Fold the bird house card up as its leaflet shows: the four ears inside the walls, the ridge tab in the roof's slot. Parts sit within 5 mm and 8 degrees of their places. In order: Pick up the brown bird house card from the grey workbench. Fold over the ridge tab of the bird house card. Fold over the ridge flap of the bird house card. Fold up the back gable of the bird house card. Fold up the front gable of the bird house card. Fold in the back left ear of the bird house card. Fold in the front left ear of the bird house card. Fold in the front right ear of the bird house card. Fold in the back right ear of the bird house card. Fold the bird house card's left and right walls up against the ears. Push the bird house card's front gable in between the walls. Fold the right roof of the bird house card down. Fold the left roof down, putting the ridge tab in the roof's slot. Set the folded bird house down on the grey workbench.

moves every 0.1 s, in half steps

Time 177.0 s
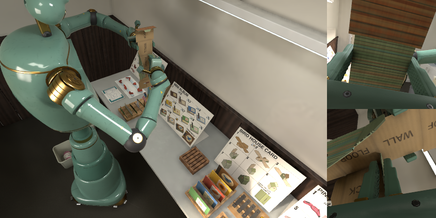C546 R491640481476503597511401506025e481658362 L484628485545483412411501454080e396628567

hold
R498500500
R499500494
R509498459500500498500
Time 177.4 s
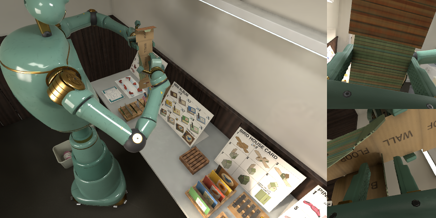C546 R491641480476503597511401506038e481658362 L484628485545483412411501454080e396628567

R518494423501498490500
R513490418509492461500
R503484431517484429500
R494482454519482413500
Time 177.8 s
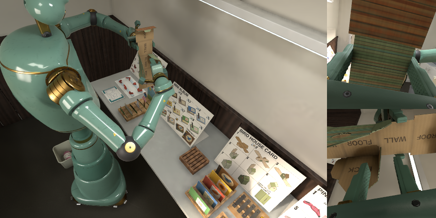C546 R494638464471506596476403498038e477656352 L484628485545483412411501454080e396628567

R486482474519482411500
R482482484521482411500
R478482489521482411500
R473484497519482411500
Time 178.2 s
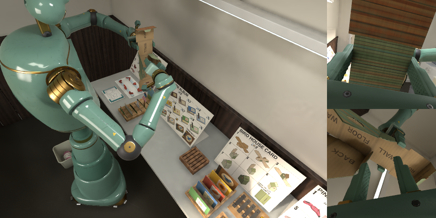C546 R490635461465514593423439480038e477655351 L485628485545483412411501454080e396628567

R471484506518482409500
R466484519519482411500
R461484529517484417500
R466496545511490448500
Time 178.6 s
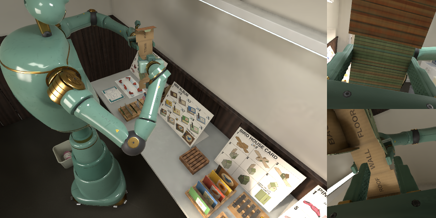C546 R484632464465524591406493466038e481652355 L485628485545483412411501454080e396628567

R473508554504496481500
R480512549
R487510536
R492504517
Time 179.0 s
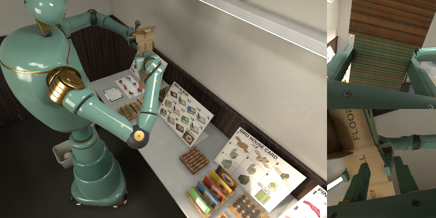C546 R479634475465525590407501464038e484654363 L485628485545483412411501454080e396628567

hold
hold
hold
R500500500500500500495
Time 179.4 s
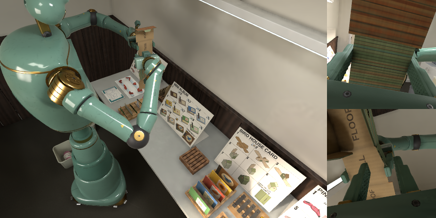C546 R479634475466525591407501464035e484654363 L484628485545483412411501454080e396628567

hold
R498500500500500500495
hold
R498500500500500500495
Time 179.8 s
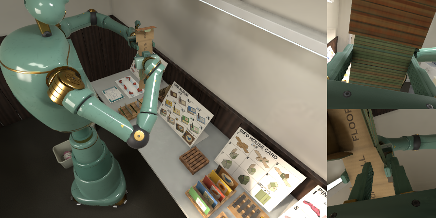C546 R479634475466525590407501464023e484654363 L484628485545483412411501454080e396628567

hold
R500498500500500500495
hold
R500498498500500500495
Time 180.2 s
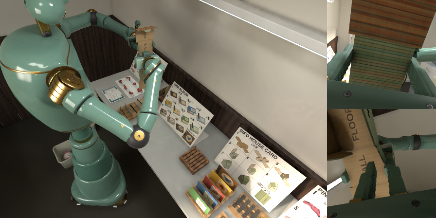C546 R479634475466525590407501464013e484654363 L485628485545483412411501454080e396628567

hold
R498500500500500500496
R498500500
R498500500500500500497
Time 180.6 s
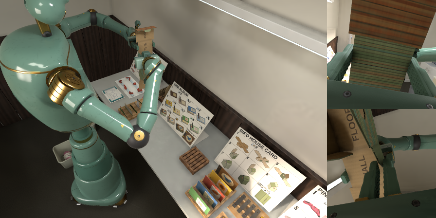C546 R479634475466525590407501464002e484654363 L484628485545483412411501454080e396628567

hold
R500500498500500500497
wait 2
R498498500
R500500500499500504500
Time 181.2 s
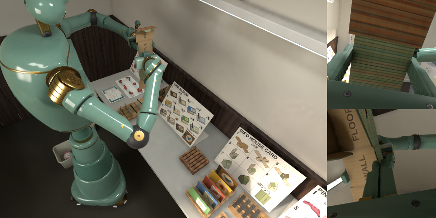C546 R479634475466525591407501464001e484654363 L485628485545483412411501454080e396628567

R508500503488496532500
R517502508474494564500
R522506511468492577500
R522510511466494579500
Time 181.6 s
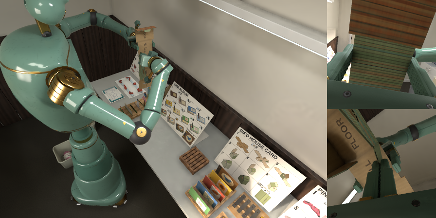C546 R482635476453523585415461464001e486654369 L484628485545483412411501454080e396628567

R519512510464494579500
R515514506464494577500
R511516505464496577500
R509520505464498577500e493524521
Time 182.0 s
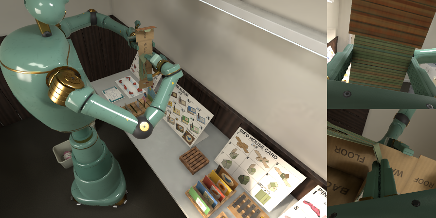C546 R486638478439512578455413478001e487655376 L484628485545483412411501454080e396628567

R506522503464498577500
R502522502464498577500
R498522498464498577500
R496522497464498577500
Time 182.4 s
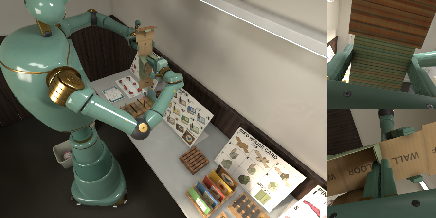C546 R487643479436496577511401504001e484661377 L485628485545483412411501454080e396628567

R491520495464498577500
R489518493462498578500
R485516492464498577500
R485514492467498573500
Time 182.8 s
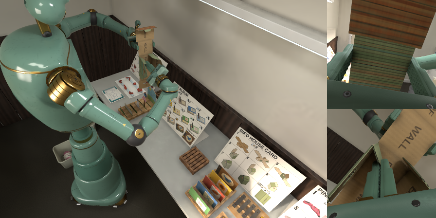C546 R485648478443482580563427528001e479666373 L485627485545483412411501454080e396628567

R489508493480498547500
hold
R498498500500498502500
R500496500
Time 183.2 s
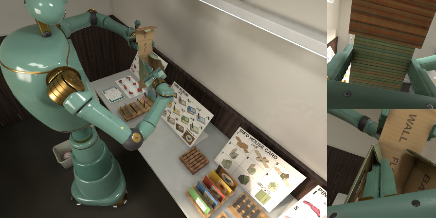C546 R484649477447478582576445534001e478668370 L485627485545483412411501454080e396628567

hold
hold
hold
hold
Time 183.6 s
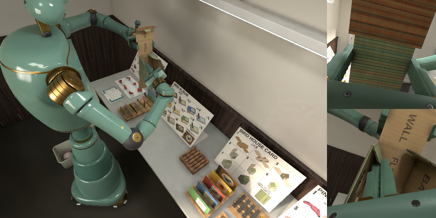C546 R484649477447478582576445535001e478668370 L485627485545483412411501454080e396628567

hold
R500496500503500496500
R506490503519500463500
R511482505535500429500
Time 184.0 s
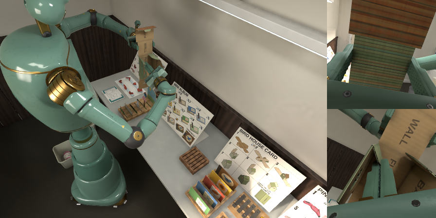C546 R485648477443482580563428529001e479667372 L484627485545483412411501454080e396628567

R513476506543502412500
R511472507545502409500
R504470503545502409500
R500472500543500416500
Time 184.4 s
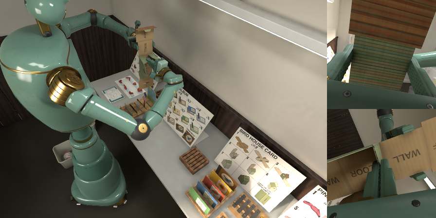C546 R487642479436499577502400501001e484661377 L485628485545483412411500454080e396628567

R498482498527500448500
R498492500510500483500
hold
R500498500
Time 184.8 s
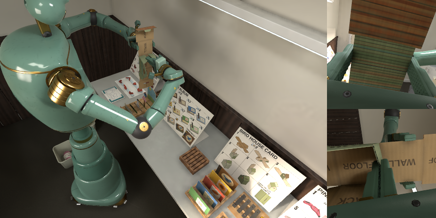C546 R487641479436504577486401493001e486658378 L485628485545483412411501454080e396628567

R500498498502500502537
hold
hold
hold
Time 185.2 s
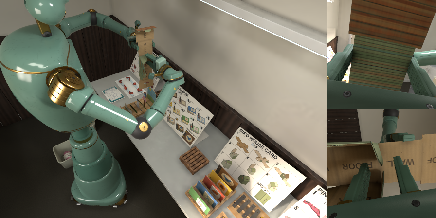C546 R487641478436503577487401492038e486659377 L484628485545483412411501454080e396628567

R503500496
R524500469498500502500
R545502440495502509500
R535524427487502536500
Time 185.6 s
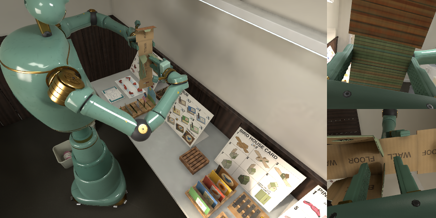C546 R493641470437501578492400495038e485657374 L484628485545483412411501454080e396628567

R512548434477504568500
R492558453469504585500
R482560472467504587500
R480562484469504587500
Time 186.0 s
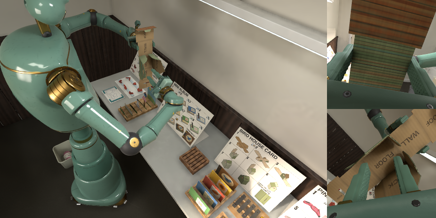C546 R491654461445482582551415515038e477664362 L484628485545483412411501454080e396628567

R479562491469504587500
R473562497469504587500
R469564506469504585500
R464566519469504585500
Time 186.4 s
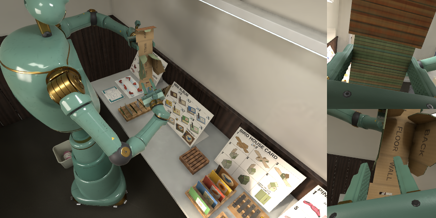C546 R486667462464472589591467527038e467671354 L485628485545483412411501454080e396628567

R462560531470502581500
R466530547480502551500
R475500558
R485486552
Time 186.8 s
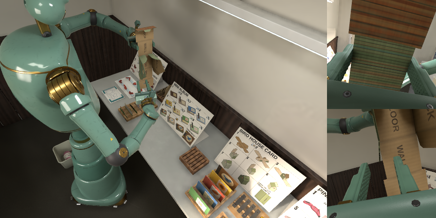C546 R479672472474473593596500527038e463675356 L484628485545483412411501454080e396628567

R491488536
R494492517500500500500
hold
hold
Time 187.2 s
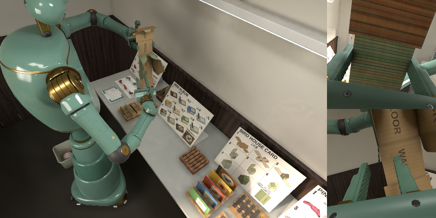C546 R478671475474473593596500527038e464676359 L484628485545483412411501454080e396628567

hold
hold
hold
R498498500500500500495
hold
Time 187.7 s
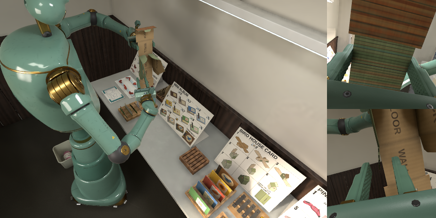C546 R478671475474473593596500527033e465676359 L484628485545483412411501454080e396628567

R500500500500500500495
hold
R500500500500500498495
hold
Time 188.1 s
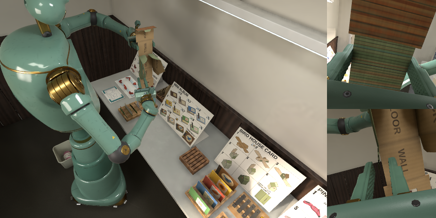C546 R478671475474473593596499527023e465676359 L484628485545483412411501454080e396628567

R498498498500500500495
hold
R500500500500500500495
R500500500
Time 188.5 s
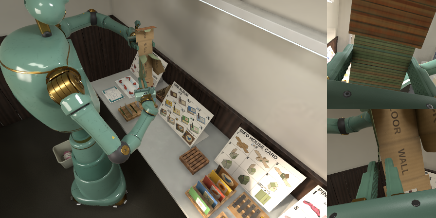C546 R478671475474473593596499527013e465676359 L484628485545483412411501454080e396628567

R498498500500500500496
hold
R500500498500500500497
hold
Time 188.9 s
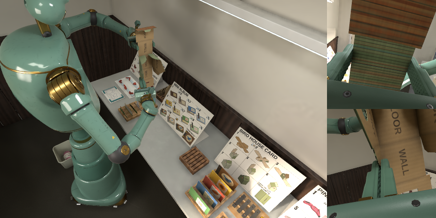C546 R478671475474473593596499527002e465676359 L484628485545483412411501454080e396628567

R500500500500500500497
hold
hold
hold
R506498501506498481500
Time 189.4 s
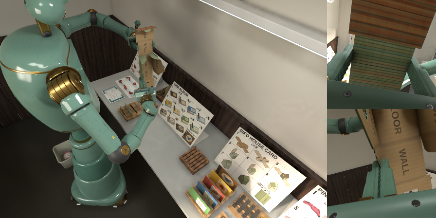C546 R478671475473473592596498528001e465676359 L484628485545483412411502454080e396628567

R517496504516492450500
R523494509525490426500
R526490513530490419500
R524486513532490419500
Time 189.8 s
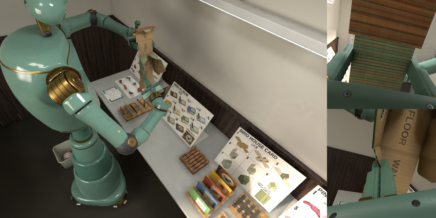C546 R483670477452476584578445530001e471674368 L485628485545483412411502454080e396628567

R520484512532490419500
R515480510534492419500
R511478509536498421500
R509476505536504423500
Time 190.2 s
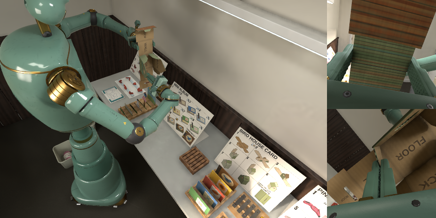C546 R486666479436490577531406514001e479669378 L485628486545483412411502454080e396628567

R504476503536506423500
R502474500538504422500
R498472500538504420500
R496474499538504422500
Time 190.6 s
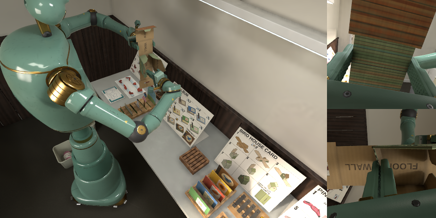C546 R486661479437507577474404488001e482664377 L485627486545483412411502454080e396628567

R493474495538502422500
R489476493540502422500
R487478492540504422500
R489482493532502439500
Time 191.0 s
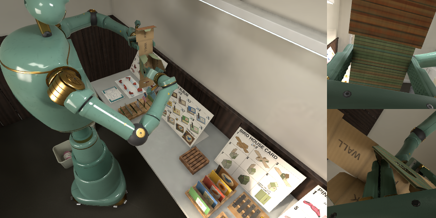C546 R484658478445521581428439467001e482662371 L485627485545482412411502454080e396628567

R495488495518502471500 L496502499500500502500
hold
L498504500
R500494500502500502500
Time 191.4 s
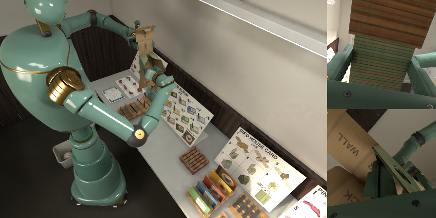C546 R484657477447522582424446464001e482662370 L485627485545482413411502454080e396628567

hold
hold
hold
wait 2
R504500501495500521500
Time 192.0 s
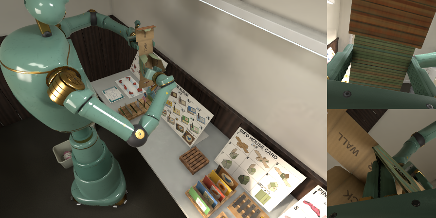C546 R484657477446522581424445465001e482661370 L485627485545482413411501454080e396628567

R513508504477500557500
R517514508463500584500
R515518508458500592500
R511522505458500594500
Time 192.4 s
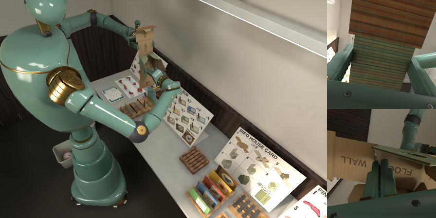C546 R486661479437508577471405486001e483663375 L485627485545483413411502454080e396628567

R504524501458500594500
R502520500467500571500
R502508500484500534500
hold
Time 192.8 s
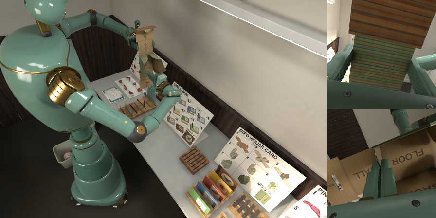C546 R487664479435496576513401505001e481666378 L485627485545483413411502454080e396628567

hold
hold
R500498500502502500537
hold
hold
